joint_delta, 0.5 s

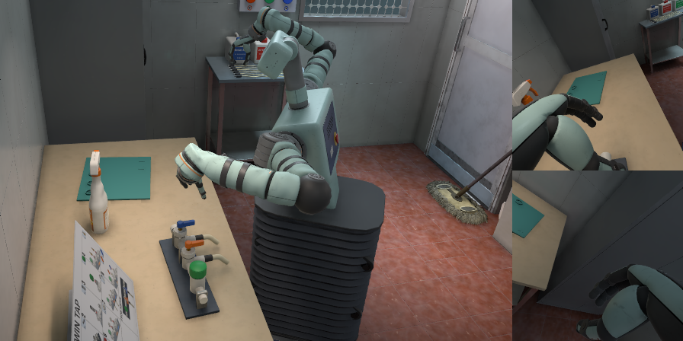R joints 120 122 -63 126 138 -102 68, 399 -361 332, -1 0 -100, 100 -1 -1, 29, tips 13 18 105, 20 60 105, 5 60 105. L joints 114 146 -94 128 164 -83 -2, 305 378 208, -21 -32 -92, -84 55 0, 60, tips 12 -3 104, 21 -75 105, 5 -76 105. Torso joints 125. Base. Camera -94 1502 973, 18 -85 -50, -97 -25 8

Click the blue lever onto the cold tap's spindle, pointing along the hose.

done
